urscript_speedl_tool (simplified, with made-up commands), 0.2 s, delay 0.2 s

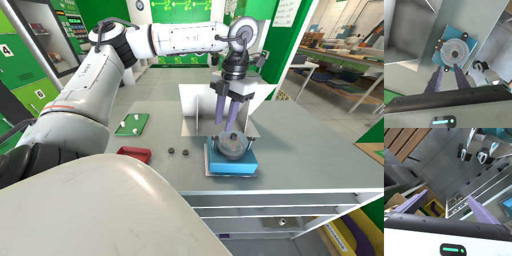R 466 185 -114, 0 100 0, -67 0 74, 128. L 111 276 361, 0 100 0, 56 0 -83, 37. Base. Head 48 39. Camera 1323, 0 63 78, 100 0 0

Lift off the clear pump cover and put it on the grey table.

right: speedl(in_tool([0.000, 0.000, 0.000, 0.00, 0.00, 0.00]), a=5)
right: rq_move(0)
left: speedl(in_tool([0.032, 0.031, 0.047, 0.00, 0.00, 0.00]), a=5)
left: rq_move(181)
set_base([0.000, 0.000, 0.00])
set_head([0.00, 0.00])
